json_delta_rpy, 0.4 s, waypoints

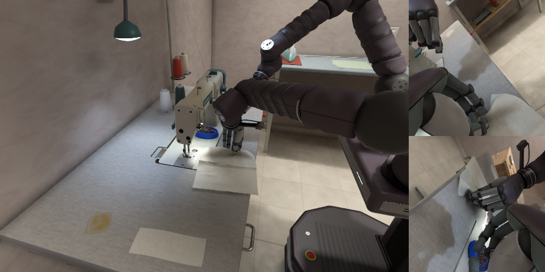R 607 -106 842, 50 0 -86, 0 100 0, 0, tips 17 31 121, 17 55 123, 7 35 79, -9 32 70, -22 32 62. L 590 92 782, 0 -1 -100, 2 100 -1, 0, tips 17 -40 138, 23 -52 142, 5 -46 139, -12 -43 136, -28 -45 121. Camera 510 798 1261, 23 -83 -51, -96 -27 0

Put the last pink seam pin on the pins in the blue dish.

{"right": {"position": {"x": -0.1, "y": 0.1, "z": 0.1}, "thumb": {"thumb_x": 0.1, "thumb_y": 0.1, "thumb_z": 0.0}, "index": {"index_x": 0.0, "index_y": -0.8, "index_z": -0.3}, "middle": {"middle_x": -0.2, "middle_y": 0.4, "middle_z": 0.6}, "ring": {"ring_x": 0.0, "ring_y": -0.2, "ring_z": -0.4}, "little": {"little_x": 0.0, "little_y": 0.3, "little_z": -0.3}}, "left": {"position": {"x": -1.7, "y": -6.6, "z": -2.8}, "rotation": {"roll": 0.3, "pitch": -0.1, "yaw": -0.1}, "thumb": {"thumb_x": 1.4, "thumb_y": -25.0, "thumb_z": -11.3}, "index": {"index_x": -4.3, "index_y": 19.4, "index_z": -9.3}, "middle": {"middle_x": -0.2, "middle_y": 5.3, "middle_z": -2.2}, "ring": {"ring_x": 0.0, "ring_y": -0.3, "ring_z": 0.0}, "little": {"little_x": 0.0, "little_y": -0.4, "little_z": 0.0}}}
